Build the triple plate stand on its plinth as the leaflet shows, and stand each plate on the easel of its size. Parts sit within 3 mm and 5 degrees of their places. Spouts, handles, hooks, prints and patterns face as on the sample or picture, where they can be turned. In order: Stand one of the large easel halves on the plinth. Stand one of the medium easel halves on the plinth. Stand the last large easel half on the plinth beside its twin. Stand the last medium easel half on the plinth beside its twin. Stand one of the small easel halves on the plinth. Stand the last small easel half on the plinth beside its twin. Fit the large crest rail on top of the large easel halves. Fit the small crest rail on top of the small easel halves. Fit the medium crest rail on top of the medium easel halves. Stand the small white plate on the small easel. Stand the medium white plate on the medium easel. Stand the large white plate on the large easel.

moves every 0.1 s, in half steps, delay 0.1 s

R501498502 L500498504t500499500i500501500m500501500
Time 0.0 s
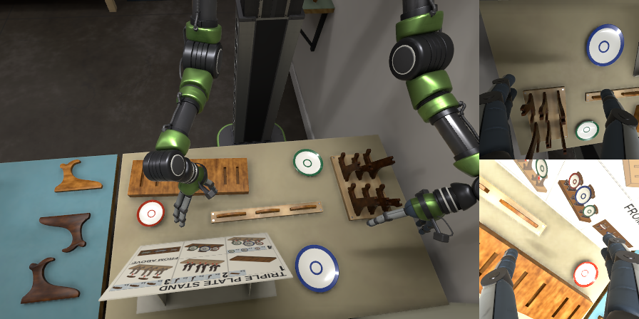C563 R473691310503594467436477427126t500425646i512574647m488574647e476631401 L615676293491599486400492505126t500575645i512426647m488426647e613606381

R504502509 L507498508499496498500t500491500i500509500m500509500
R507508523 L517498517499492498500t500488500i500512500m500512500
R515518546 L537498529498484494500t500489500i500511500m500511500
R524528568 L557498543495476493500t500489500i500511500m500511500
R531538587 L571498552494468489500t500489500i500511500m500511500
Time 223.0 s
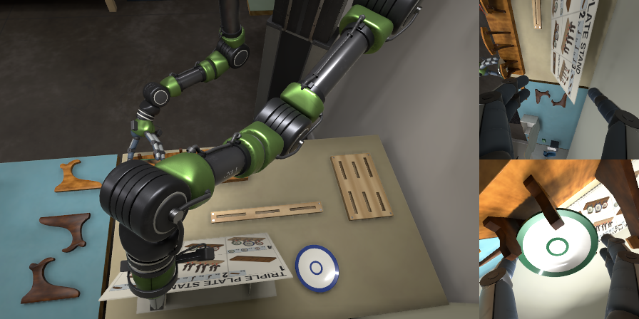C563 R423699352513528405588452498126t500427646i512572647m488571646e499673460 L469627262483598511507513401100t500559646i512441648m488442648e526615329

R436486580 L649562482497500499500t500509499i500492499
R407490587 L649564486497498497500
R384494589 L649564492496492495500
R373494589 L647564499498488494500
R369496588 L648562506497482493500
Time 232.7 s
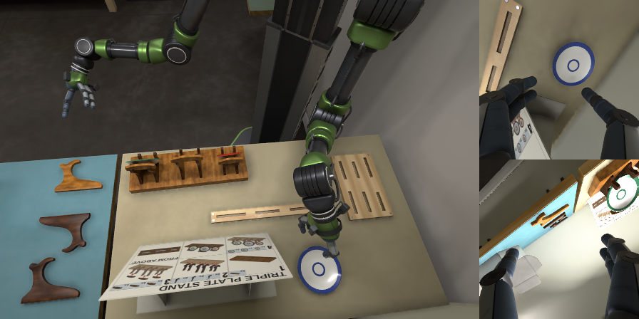C563 R353697402513527405588452498126t500427646i512572647m488571646e448665453 L560687283510598482548480415067t500543645i512459646m488458646e577673380

Lt500495500i500505500m500505500
Lt500495500i500505500m500505500
Lt500495500i500505500m500505500
Lt500495500i500505500m500505500
Lt500495500i500505500m500505500
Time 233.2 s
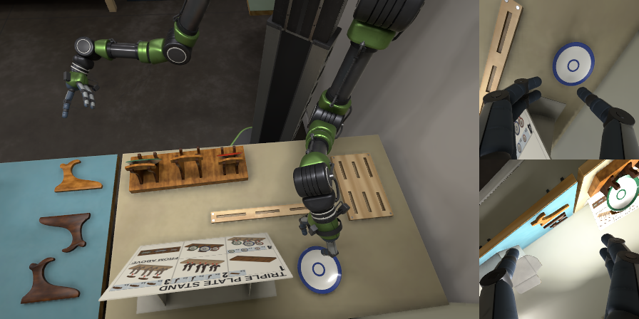C563 R353697402513527405588452498126t500427646i512572647m488571646e448665453 L560687284510598482548480415055t500537645i512465646m488465646e577673380

Lt500495500i500505500m500505500
Lt500495500i500505500m500505500
Lt500495500i500505500m500505500
Lt500495500i500505500m500505500
Lt500495500i500505500m500505500
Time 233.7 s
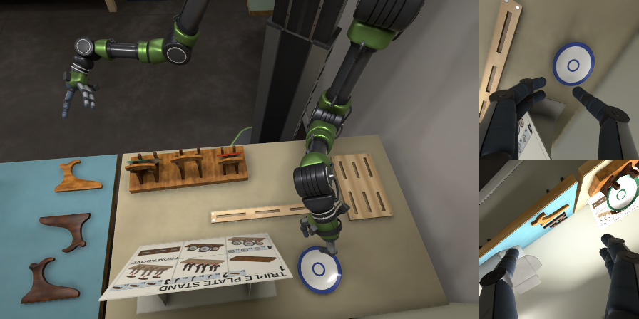C563 R353697402513527405588452498126t500427646i512572647m488571646e448665453 L560687284510598482548480415039t500529645i512473646m488472646e577673380

Lt500495500i500505500m500505500
Lt500495500i500505500m500505500
Lt500495500i500505500m500505500
Lt500495500i500505500m500505500
Lt500495500i500505500m500505500
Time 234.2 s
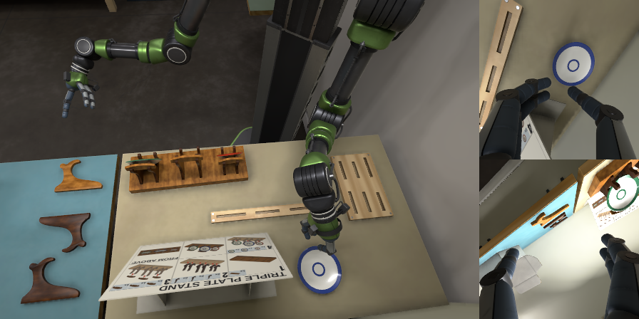C563 R353697402513527405588452498126t500427646i512572647m488571646e448665453 L560687284510598482548480415026t500522645i512479646m488479646e577673380

Lt500495500i500505500m500505500
Lt500495500i500505500m500505500
Lt500495500i500505500m500505500
Lt500495500i500505500m500505500
Lt500495500i500505500m500505500
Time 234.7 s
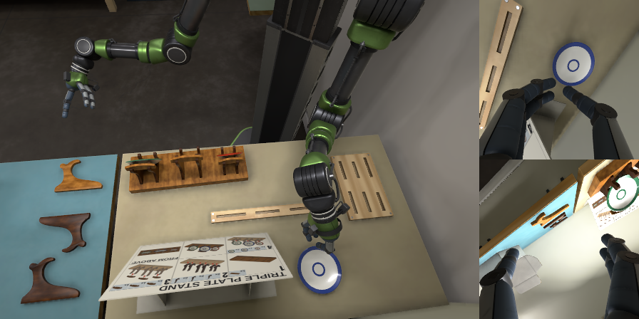C563 R353697402513527405588452498126t500427646i512572647m488571646e448665453 L560687284510598482548480415010t500514645i512487647m488487647e577673380

Lt500495500i500505500m500505500
Lt500499500i500499500m500499500
Lt500512500i500488500m500489500
Lt500516500i500485500m500485500
Lt500526500i500480500m500479500
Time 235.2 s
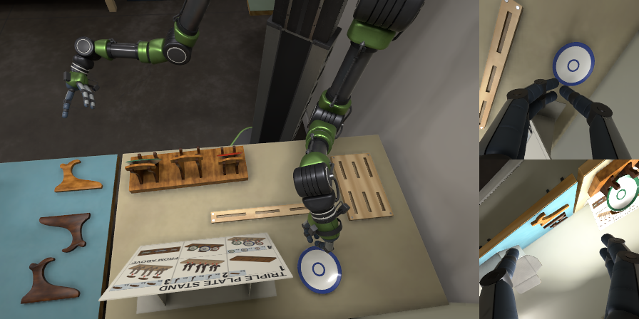C563 R353697402513527405588452498126t500427646i512572647m488571646e448665453 L560687284510598482548480415005t500511646i512489647m488489647e577673380

Lt500529500i500477501m500476501
Lt500526500i500471500m500470500
Lt500526500i500475501m500476501
Lt500527499i500469499m500470499
Lt500530496i500467496m500468496
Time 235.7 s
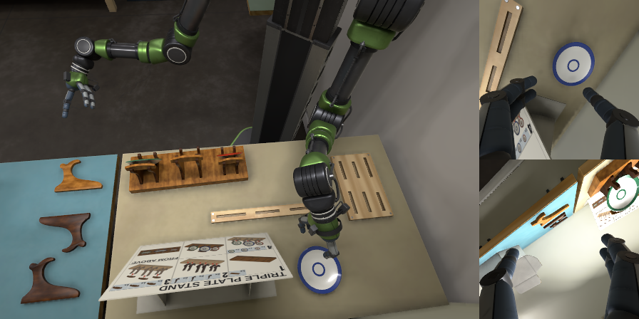C563 R353697402513527405588452498126t500427646i512572647m488571646e448665453 L560687284510598482548480415080t500550646i512454648m488453648e577673380

Lt500530491i500467490m500470492
Lt500525488i500474489m500470486
Lt500524485i500475486m500473484
Lt500517488i500482489
Li500489492
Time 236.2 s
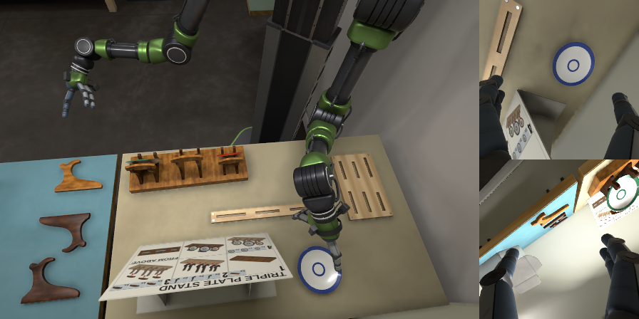C563 R353697402513527405588452498126t500427646i512572647m488571646e448665453 L560687284510598482548480415126t500592635i512409637m488407636e577673380

hold
Li500498498
Lm500500499
hold
hold
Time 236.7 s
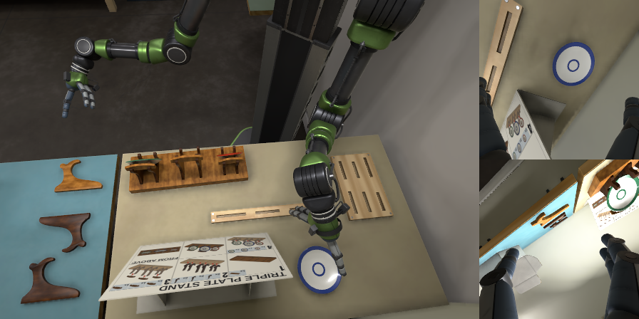C563 R353697402513527405588452498126t500427646i512572647m488571646e448665453 L560687284510598482548480415126t500602627i512398629m488398629e577673380

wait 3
L504502499t500499501i500501500m500501501
L508512493503498501500t500490507i500511506m500511506
L515528484506496504500t500487509i500513508m500513508
L525550469509492507500t500488508i500513508m500513508
L535570457512490508500t500500499i500501501m500500501
